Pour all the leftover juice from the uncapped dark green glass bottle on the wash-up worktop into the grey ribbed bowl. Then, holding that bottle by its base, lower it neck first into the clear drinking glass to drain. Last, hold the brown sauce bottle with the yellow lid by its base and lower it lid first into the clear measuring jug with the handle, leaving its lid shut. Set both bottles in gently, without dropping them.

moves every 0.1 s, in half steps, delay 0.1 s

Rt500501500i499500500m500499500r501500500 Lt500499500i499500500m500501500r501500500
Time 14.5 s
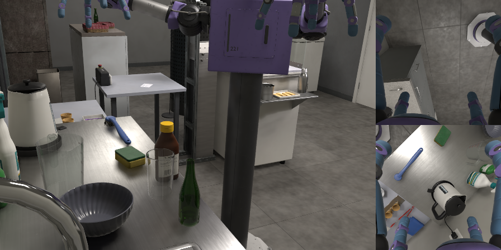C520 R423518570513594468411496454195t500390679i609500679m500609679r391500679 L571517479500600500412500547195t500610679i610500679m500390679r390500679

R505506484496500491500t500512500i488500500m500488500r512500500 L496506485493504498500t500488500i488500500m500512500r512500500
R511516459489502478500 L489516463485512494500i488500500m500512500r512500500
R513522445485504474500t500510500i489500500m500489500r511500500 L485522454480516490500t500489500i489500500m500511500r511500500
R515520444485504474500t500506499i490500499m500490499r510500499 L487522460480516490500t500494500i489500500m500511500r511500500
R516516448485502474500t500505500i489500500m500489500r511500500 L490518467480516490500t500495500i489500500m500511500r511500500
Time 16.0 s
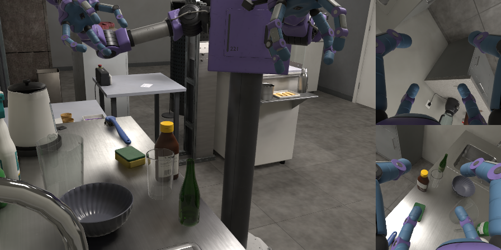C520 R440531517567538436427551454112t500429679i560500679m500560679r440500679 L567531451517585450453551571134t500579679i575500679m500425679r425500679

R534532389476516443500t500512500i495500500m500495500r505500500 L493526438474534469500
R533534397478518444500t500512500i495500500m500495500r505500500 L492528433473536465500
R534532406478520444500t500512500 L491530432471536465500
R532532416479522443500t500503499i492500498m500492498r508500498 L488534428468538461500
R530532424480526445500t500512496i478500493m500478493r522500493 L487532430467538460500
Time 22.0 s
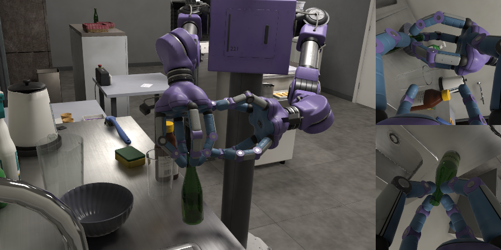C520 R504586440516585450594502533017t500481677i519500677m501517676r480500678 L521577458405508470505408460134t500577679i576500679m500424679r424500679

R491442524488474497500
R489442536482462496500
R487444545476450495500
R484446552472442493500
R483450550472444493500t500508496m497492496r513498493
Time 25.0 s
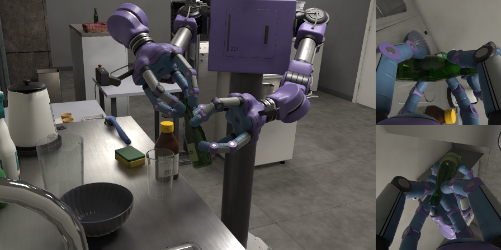C520 R500563458557565449554518582017t500481677i519500677m500518676r480499677 L507577452410518460499408462057t500534679i543502679m497458679r466499678

Rt500504497i496499498m499496498r507500496 Li482495494m504518494r516502493
Rt500499500i500499500m501500500r501500500
Rt500498500i502500500m500502500r498500500 Lr516503493
Rt500496500i504500500m500504500r496500500
R497496502t500488501i512499500m499512500r489500500
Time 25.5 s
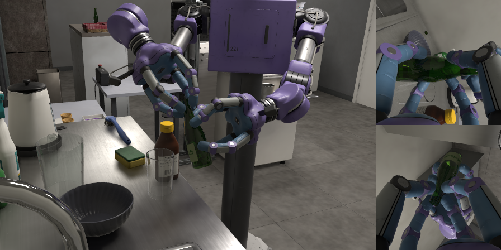C520 R500562458557564449554518582022t500479677i521501677m500520677r478500678 L507577452410518460499408462056t500534679i542502679m496458679r466499678

R494490505t500476502i527499501m500528501r476500501
R488480511t500468502i535499501m500535502r467500501 L500498500501500502500i482495493m506518493r516504493
R483468518t500469501i533500501m500533502r468500501 L500496500
R479460529497504492500m500521501 L498488501509502506500
R477460540494506482500t500490500 L495476504522504513500i482494493r516505493
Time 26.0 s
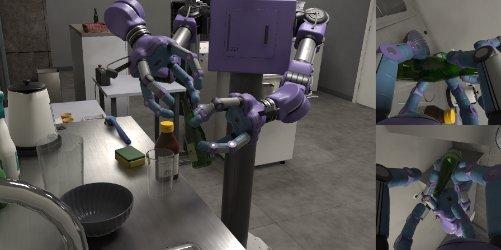C520 R497555462557563447556518581099t500440679i560500678m500559679r441500679 L507576453409517461500409459056t500533679i542502679m497458679r466498678

R482470549489510468500 L492462509538506524500
R484478555483514458500m500502500r498500500 L487450512551510534500
R489488561481514449500 L484440515559512541500i482493493m507518494r515506494
R489492561480516447500 L484436515564512542500
R488500554479516446500 L485438516564512542500
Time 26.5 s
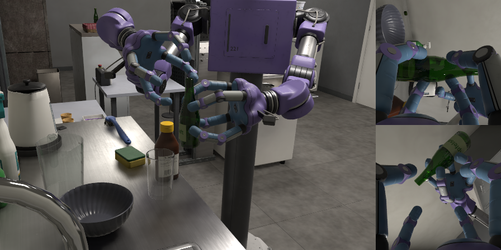C520 R493549476566531432570505571106t500437679i563500678m500563679r437500679 L503563456403503474519441421056t500533679i542501679m497458679r466499678

R484506545479516446500 L485438516563512543500
R479514536477516447500 L485440516561512541500t499489495i481492492r515507493
R476520531479516449500 L485440516560512540500
R474522525481514452500 L486444515556510538500
R475520519482514456500 L485452514551508534500
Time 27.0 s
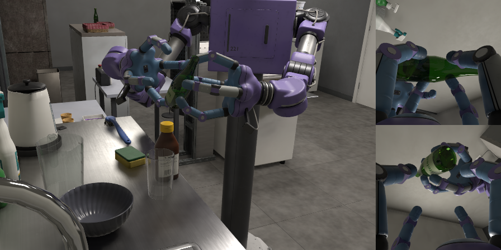C520 R488550485560489421577483561106t500437679i563500678m500563679r437500679 L499546461404479480521501402056t500533679i542501679m497458679r466499678

R479518516486512465500 L488462511541506527500i481491493r515508494
R487512512490510477500 L493474508527504519500
R492508506495506486500 L495486504514504512500
hold
hold
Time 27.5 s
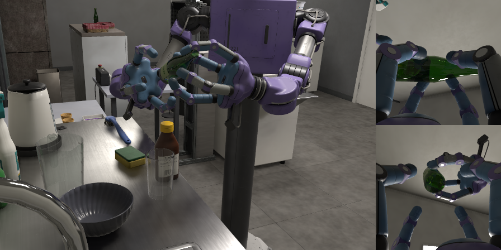C520 R484553487551472419577473558106t500437679i563500678m500563679r437500679 L498539462407469478514525404056t500533679i542501679m497458679r466499678

Lt499489495m508518493r515509493
hold
R502498496t500506500i495500501m500494500r506500500
R507490482498498501500t500512500i488500501m500488500r512500500
R512482466498498504500t500512500m500488500r512500500
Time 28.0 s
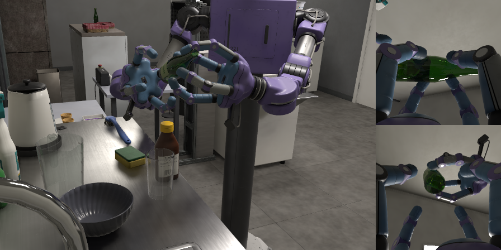C520 R485552486551472419577473558097t500442679i559500679m500559679r441500679 L498539462407469478514525404056t500534679i543501679m497458679r466499678

R517476457499498506500t500512500i488500500m500488500r512500500
R519476455499498506500t500512500i487500500m500488500r512500500
R517480462t500512500i487500500m500488500r512500500 Lt499489495i481491492m509518494r515509494
R513486475t500512500i487500500m500488500r512500500
R508492487t500512500i487500500m500488500r513500500
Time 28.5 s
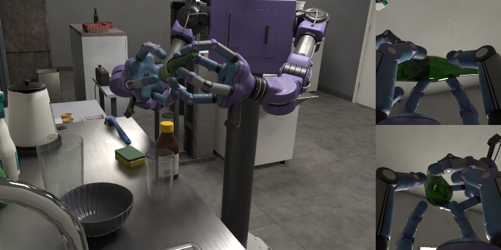C520 R489546476554473420577477560060t500461679i540500679m500541679r459500679 L498540462407469478514525404056t500534679i542501679m497458679r466500678

Rt500512500i487500500m500488500r513500500
R500500497t500513500i486500500m500487500r513500500
Rt500502499i497500498m500497499r507500499 Lt499489496m510518494
Rt500505497i491499495m500492496r507500496 Lt499488496m510517494
Rt500509494i484499491m500485492r513500492 Lt499488496
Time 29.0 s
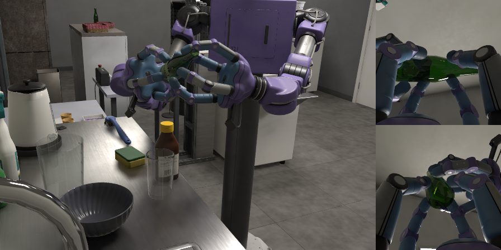C520 R489546475553473420577476559046t500468680i534500680m500534680r468500680 L498539462407469478514525404056t500534679i542501679m497458679r466500678

Rt500511494i482500492m500484492r514500492 Lt499488495m511517494
Rt500510495i485500493m500487494r513500494 Lt499488495
Rt500510495i484500493m501485493r514500494 Lt499488495
Rt500512494i481500491m501483492r516500492 L501500502t499494497i490496497m504509497r508504497
Lt500501500i499500500m500501500r501500500
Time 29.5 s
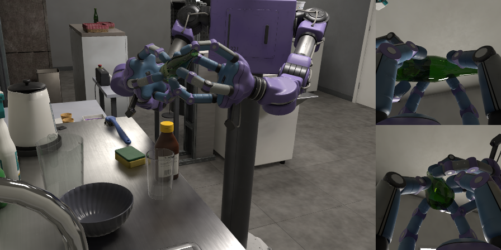C520 R489546475553473420577476559044t500469679i533500679m500533679r468500679 L498539462407469478514525404056t500534679i543502679m497458679r466500678

L503500500t500502500i502500500m500498500r498500500
Rt500512495i482500492 Lt500504500i504499500m501496500r496500500
R498500504 L506502501t500513500i510498500m502490500r488501500
R496500508 L514504502t500527499i524498499m503476499r475501500
R492500513 L528510507t500523499i522498499m503481499r478500500
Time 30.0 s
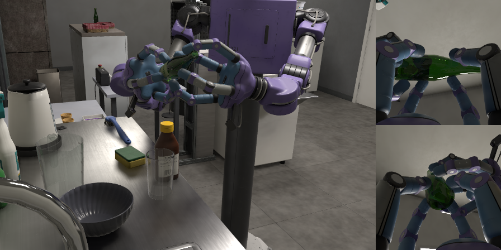C520 R489546476554473420577476559044t500469679i533500679m500533679r468500679 L499540463407469478514525404081t500548679i553501679m498448679r454500679

R489502518 L543516510t500513499i511499499m502491499
R480512520500504500500 L551520511t500502500i498500500m501501500
R469524516501510502500 L554518512
R452540506504516505500 L552518513t500499500
R438556497505522506500i482501492r516499493 L547516512t500499500i498500500
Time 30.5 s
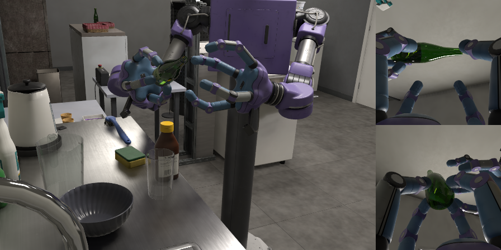C520 R482552479549476416581477554044t500469679i533500679m500533679r468500679 L512544465407470478515525404102t500561679i561500679m500439679r439500679

R426566491505528506500 L543514510
R420574488506532508500 L542512509
R418576484507532510500 L540514510
R420576483507532510500 L540514510
R428568487509530506500 L537512509
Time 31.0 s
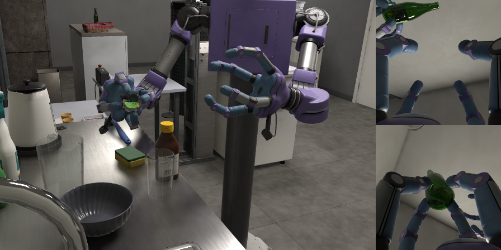C520 R460571476526484405594482529044t500469679i533500679m500533679r468500679 L523548468407470478515525404101t500560679i561500679m500440679r439500679

R441554492516524501500 L532508509
R459534496519518498500 L521508504
R479516499521510494500 L511504502
R492504503523506490500 L506502501
R498500504524504489500 L503502500
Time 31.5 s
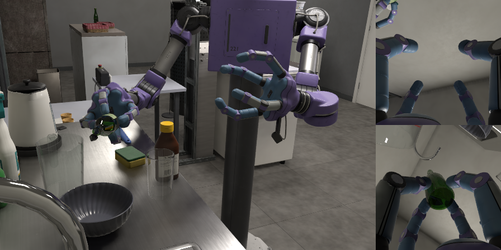C520 R450580475513501401596476513044t500469679i533500679m500533679r468500679 L528550469407469478515525404101t500560679i561500679m500440679r439500679

R501504502529504483500
R506508498533506477500
R509514496531508474500
R509522496528510471500
R508526491527510469500
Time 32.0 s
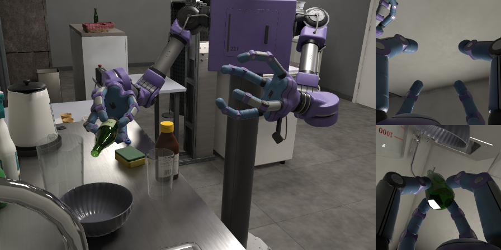C520 R452584474510525404589455498044t500469679i533500679m500533679r468500679 L529550469407469478514525404101t500560679i561500679m500440679r439500679

R510528490527510469500
R510524490525512471500
R510514490524512469500
R508502487523514470500
R506490485521516471500
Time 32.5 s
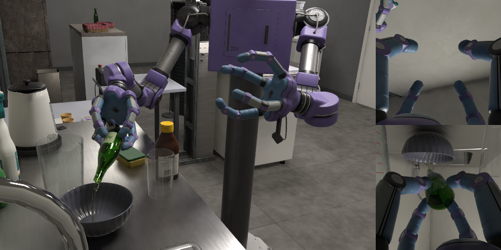C520 R454590472510544411572435476044t500469679i532500679m500533679r468500679 L529550469407469478514525404101t500560679i561500679m500440679r439500679

R508480484520520470500
R507472482518520471500
R507470480518520471500
R505470481518520471500
R505470481517522472500
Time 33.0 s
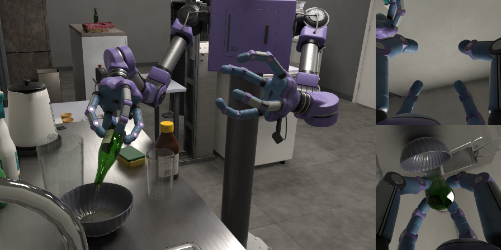C520 R456584467508557418546425452044t500469679i532500679m499532679r468500679 L529550469407469478514525404101t500560679i561500679m500440679r439500679

R504472482515522474500
R505474484515520476500
R504478482513518480500
R502482483512518483500
R501484484511518484500
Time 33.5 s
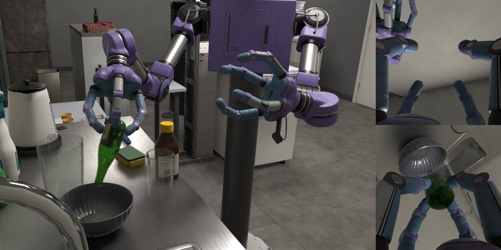C520 R457578463506566425520425436044t500469679i532500679m499533679r468500679 L529550469407469478514525404101t500560679i561500679m500440679r439500679

R499484486509518486500
R501484484509518486500
R502486483509518486500
R501484484509518486500
R498484484509518486500
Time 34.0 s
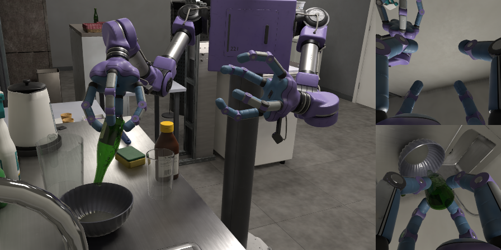C520 R457575459504572430498430428044t500469679i532500679m499533679r468500679 L529550469407469478514525404101t500560679i561500679m500440679r439500679

R500484483511518484500i482500492r517501493
R501486484511518484500
R499486486509516486500
R500486487508514487500
R500488490506512491500
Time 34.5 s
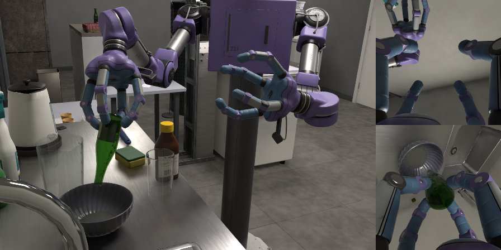C520 R456572455504577437477439424044t500469679i532500679m499533679r468500679 L529550469407469478514525404101t500560679i561500679m500440679r439500679

R501492492504510492500
R499496496502506496500
R500496497
hold
hold
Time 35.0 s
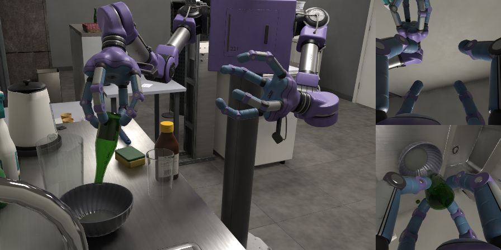C520 R456570454504579438472442424044t500469679i532500679m499533679r468500679 L529550469407469478514525404101t500560679i561500679m500440679r439500679

hold
R506496508502504496500
R514490515505508494500r517500492
R528482527509514488500
R539474538511522482500
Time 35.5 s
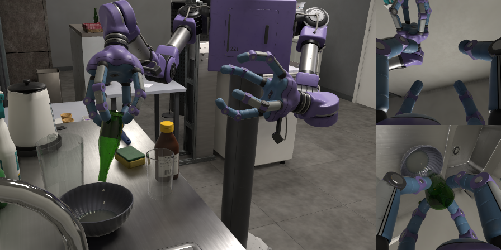C520 R460569457504580441465446424044t500469679i532500679m499533679r468500679 L529550469407469478514525404101t500560679i561500679m500440679r439500679

R550470550515528476500
R557464555518532474500
R564462557519534473500
R561462557519532473500
R554466552519528475500
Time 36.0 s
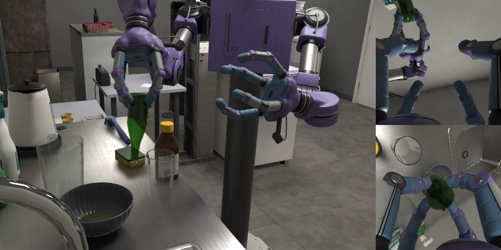C520 R475560472508587451433468433044t500469679i532500679m500533679r468500679 L529550469407469478514525404101t500560679i561500679m500440679r439500679

R544472545516524478500
R533480530512518483500
R520486520510512490500
R509492508
hold
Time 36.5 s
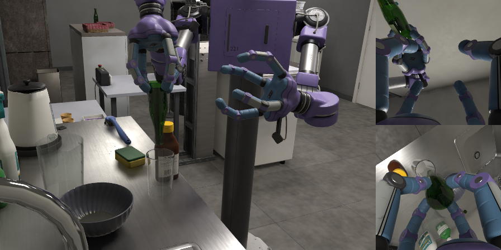C520 R482555479512590457421482441044t500469679i532500679m500533679r468500679 L529550469407469478514525404101t500560679i561500679m500440679r439500679

R500500500502500499500
hold
hold
R500506497503500500500
R503518490507500502500
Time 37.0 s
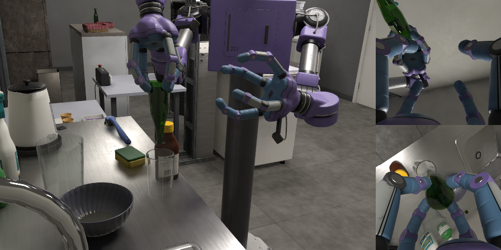C520 R482556479512590459421484441044t500469679i532500679m500533679r468500679 L529550469407469478514525404101t500560679i561500679m500440679r439500679

R505534481512500503500
R508546474518500504500
R510556470522500506500
R510562470522500506500
R507564477516500505500
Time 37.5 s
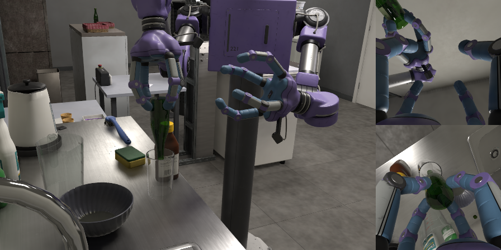C520 R484569473509596475421491439044t500469679i532500679m500533679r468500679 L529550469407469478514525404101t500560679i561500679m500440679r439500679

R504564485510500503500i482501492r517499492
R501562492
R500558497
R500548500498500501500
R500536500
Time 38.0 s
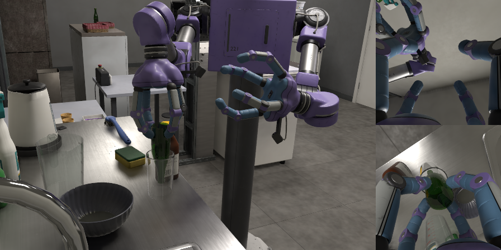C520 R485585471507598480422493438044t500469679i532500679m499533679r468500679 L529550469407469478514525404101t500560679i561500679m500440679r439500679

R500524500
R500514500
R500508500
hold
R500502500
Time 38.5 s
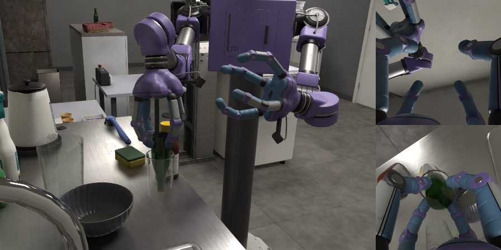C520 R485589471507598479422493438044t500469679i532500679m499533679r468500679 L529550469407469478514525404101t500560679i561500679m500440679r439500679

hold
hold
hold
hold
hold
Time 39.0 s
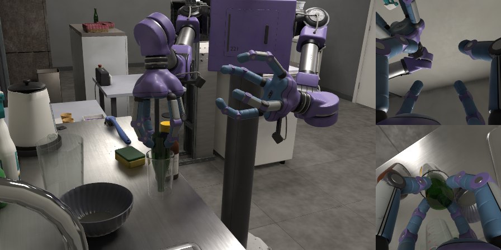C520 R485589471507598479422493438044t500469679i532500679m499533679r468500679 L529550469407469478514525404101t500560679i561500679m500440679r439500679

hold
hold
hold
hold
hold
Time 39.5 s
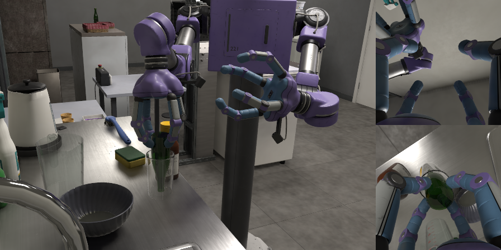C520 R485589471507598479422493438044t500469679i532500679m499533679r468500679 L529550469407469478514525404101t500560679i561500679m500440679r439500679

hold
hold
hold
hold
hold
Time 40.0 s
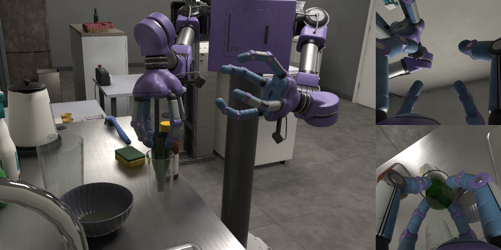C520 R485589471507598479422493438044t500469679i532500679m499533679r468500679 L529550469407469478514525404101t500560679i561500679m500440679r439500679

hold
hold
hold
hold
hold
